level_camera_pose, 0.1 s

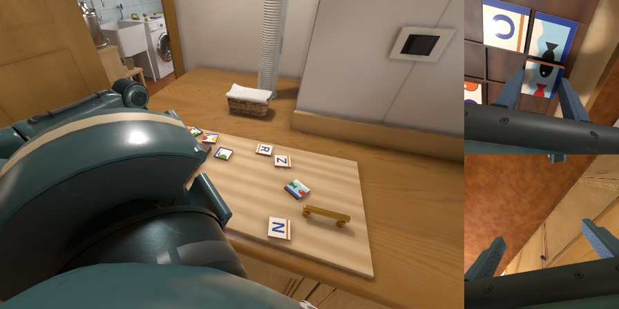R 371 146 -200, 0 100 0, -50 0 86, 110. L -232 412 442, 0 100 0, -36 0 -93, 49. Base. Head 60 41. Camera 1369, 0 66 75, 100 0 0
R593536200500600500450500586110 L442603360500600500464500407049 B500500500 E500500

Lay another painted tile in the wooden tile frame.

L442605360500600500464500407042 E499500
